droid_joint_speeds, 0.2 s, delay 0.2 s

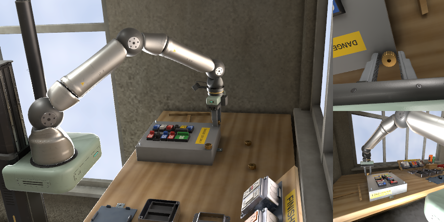R joints -40 53 -6 68 5 59 44, 562 397 76, 1 0 -100, 17 99 0, 33. Torso joints 549. Camera 779 -1079 703, -26 90 -36, 97 25 -7

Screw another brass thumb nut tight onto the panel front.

[0.25, 0.03, 0.48, -0.03, -0.45, 0.03, -1.92, 0.70, 0.000]
